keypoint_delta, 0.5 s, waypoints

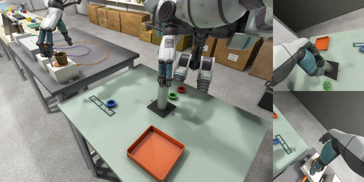R -375 287 721, 0 100 0, -38 0 -93, 119, tips 21 -14 152, 30 130 154, 6 130 155. L 106 368 565, 1 100 1, 11 -1 99, 64, tips 21 -15 153, 30 -100 155, 6 -101 155. Camera 544, -2 61 79, 100 3 0

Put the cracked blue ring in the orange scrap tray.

R500500499500500501500500501 L504499502560501450435500548t500500500i500500500m500500500
